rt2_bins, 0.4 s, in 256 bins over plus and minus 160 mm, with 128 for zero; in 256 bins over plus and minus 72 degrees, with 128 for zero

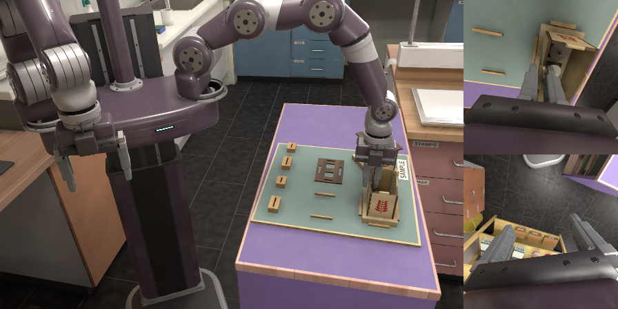R 342 -76 333, 0 0 -100, 0 100 0, 94. L 281 580 103, 1 -1 -100, 54 84 0, 16. Base. Camera 1014 25 773, -81 20 -55, 28 96 -7

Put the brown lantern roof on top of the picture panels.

0 128 128 128 128 128 128 0 111 128 168 128 128 128 151 128 128 128
